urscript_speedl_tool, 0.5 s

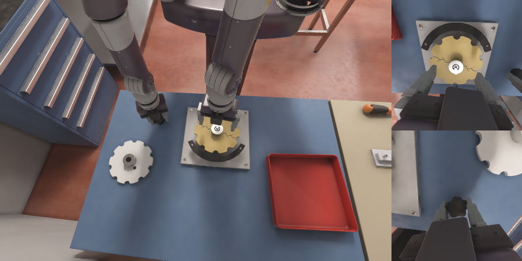R -176 604 316, 0 100 0, -96 0 -28, 45. L 42 527 255, 0 100 -1, -97 0 25, 94. Base. Camera 1498, -5 92 40, 100 6 0

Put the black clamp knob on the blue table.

speedl(in_tool([0.000, 0.001, 0.047, 0.00, 0.00, 0.00]), a=5) # right
rq_move(160) # right
speedl(in_tool([-0.002, -0.002, 0.093, 0.00, 0.00, 0.00]), a=5) # left
rq_move(49) # left
set_base([0.000, 0.000, 0.000])
